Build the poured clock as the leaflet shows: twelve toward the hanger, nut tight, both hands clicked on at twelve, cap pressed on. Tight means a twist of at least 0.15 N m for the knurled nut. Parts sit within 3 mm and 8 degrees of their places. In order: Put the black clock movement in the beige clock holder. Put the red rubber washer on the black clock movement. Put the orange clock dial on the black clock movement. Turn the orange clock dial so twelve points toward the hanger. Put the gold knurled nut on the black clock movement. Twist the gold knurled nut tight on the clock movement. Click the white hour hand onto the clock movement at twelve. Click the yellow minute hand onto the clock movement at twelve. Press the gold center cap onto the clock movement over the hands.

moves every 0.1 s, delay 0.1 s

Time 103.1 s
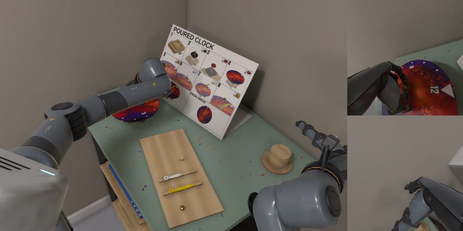C543 R579606354505515599597521492096t517487622i529606623m506607625r482607621e554655243 L457681465500600500595500469010t517473608i525436610m506456575r487460567e429627382

L499501501499532500500t500498499i500504498m500500498r500500498
L498501502499543499500t500498499i499506498m500500497r500500497
L498501502499549499500
L498501502499552499500i500504499m500500498r500500498
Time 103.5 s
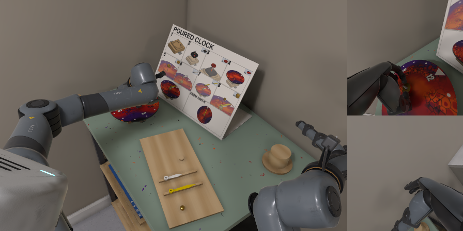C543 R579606354505515599597521492096t517487622i529606623m506607625r482607621e554655243 L456681466500600500566500425010t517473607i525437609m506456573r487460564e414623381

L499501502499553499500m500500498
L500502502499553499500e472472492
L500502502500551499500
L500502502500544499500
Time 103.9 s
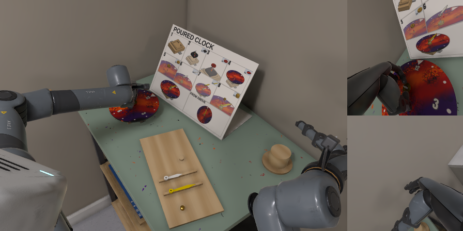C543 R579606354505515599597521492096t517487622i529606623m506607625r482607621e554655243 L456681467499600499494499400009t517472607i525437609m506456570r487460563e398612376

L500502502500537500500e499486500
L500502502500533500500
L500502502500532500500
L500502502499532500500t500497499i499506498m500500499r500499498
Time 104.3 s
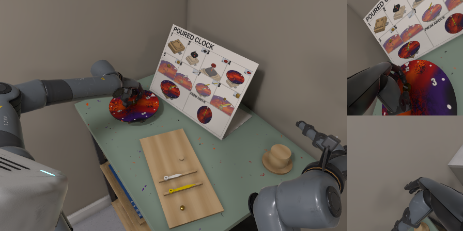C543 R580606354505515599597521492096t517487622i529606623m506607625r482607621e554655243 L457681468499600500442500419009t518472607i525437609m506456570r487460563e396606376

L501502502499532500500t500496498m500500498
L501502502499531500500
L501502501499529500500
L501502500499520500500t500494498i499507497m500500499r500500499
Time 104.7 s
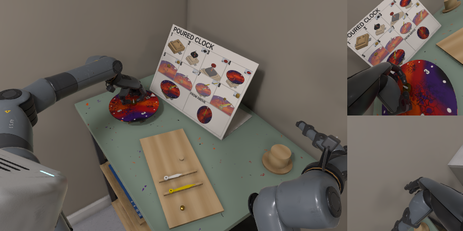C543 R580606354505515599597521492096t517487622i529606623m506607625r482607621e554655242 L458680468499600501411500454009t518472607i525437609m506456569r487459561e402613378

L501502500499509500500
Lt500493497i499509496m500500498r500499498
hold
Lt501492497m500499498r500499498
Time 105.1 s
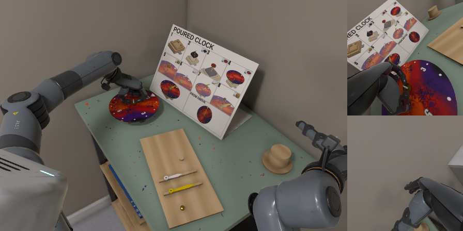C543 R580606354505515599597521492096t517487622i529606623m506607625r482607621e554655243 L458680468500600501406500466009t517472608i525437609m506456567r487459560e407616380

L499502501499498500500t501496498i500504498m500499500r500501500
L498501501500495500500t500501500i500500501m500500501r500501501
L497501501500485500500i500499500
L497501501500472500500t500502500i500498500
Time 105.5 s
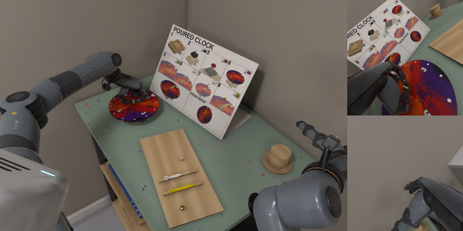C543 R580606354505515599597521492096t517487622i529606623m506607625r482607621e554655243 L458680468499600501408500461010t517473608i525437609m506456567r487459559e406616380

L497501499500466500500t500503500i500497500
L498500497500466499500t500504500i500496500
L499500497500468499500i501494500m500500503r500501503
Re500500501 L500500498500467499500t500502500m500500505r500501505e492495496
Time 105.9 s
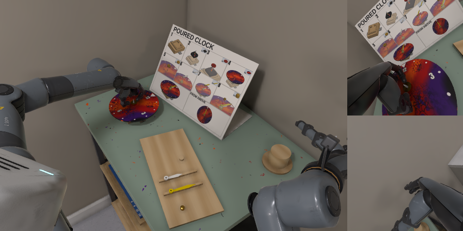C543 R579606354505515599597521492096t517487622i529606623m506607625r482607621e554655243 L456681468499600500436499423015t517476607i526433609m506456567r487459560e398608377

L501501498500464499500i500498500m500500506r500501505e494512496
L500500498501461500500r500500504
L499500498501457500500m500500503
L500499498501451500500
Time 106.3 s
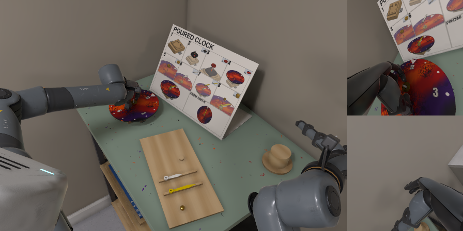C543 R579606354505515599597521492096t517487622i529606623m506607625r482607621e553655243 L456681467500600499486499401018t517478607i526430609m506456573r487460566e395610375

L501500498501447501500
L502500498500446501500
L503500497500447501500
L503500497500447501500e555517511
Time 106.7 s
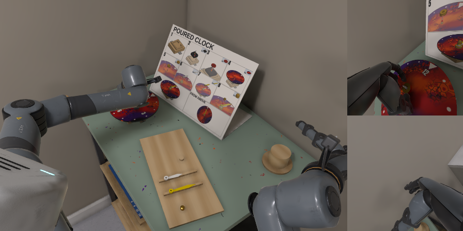C543 R580606354505516599597521492096t517487622i529606623m506607625r482607621e553655243 L456681466501600500559499419018t517478607i526430609m506456575r487460566e406621379

L503499497500453501500
L503498497500464501500
L502500497499478501500
L500500499499491501500
